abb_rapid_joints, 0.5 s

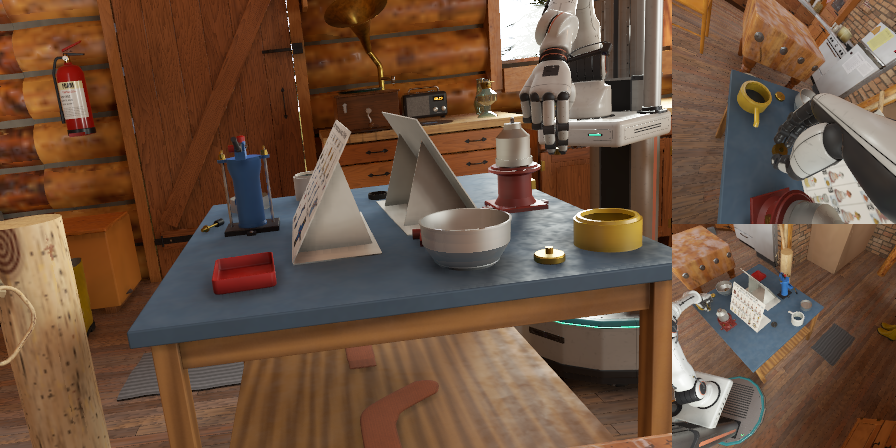R joints -26 34 87 -6 25 -8, 717 340 901, 2 -1 -100, 89 45 1, 20, tips 22 45 177, 34 85 178, 9 88 178, -15 61 79, -31 59 72. Torso joints 478. Base. Camera 1912 1161 1097, -55 -80 -23, -81 58 -11
MoveAbsJ [-25.8,33.9,87.1,-6.5,24.7,-7.5], vmax, fine, tool0;
g_MoveTo 20.2;
Set_thumb [21.8,44.9,176.7];
Set_index [33.6,85.2,178.2];
Set_middle [9.2,87.6,178.0];
Set_ring [-14.6,60.9,79.3];
Set_little [-31.2,59.5,72.1];
Set_torso [477.9];
Set_base [0.0,0.0,0.0];

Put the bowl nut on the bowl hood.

MoveAbsJ [-18.2,26.7,85.3,18.0,45.8,-62.7], vmax, fine, tool0;
g_MoveTo 5.4;
Set_thumb [23.6,65.0,170.8];
Set_index [31.9,76.0,175.2];
Set_middle [8.5,77.4,173.9];
Set_ring [-15.0,61.4,78.9];
Set_little [-30.1,58.7,72.4];
Set_base [-0.1,-0.1,0.0];
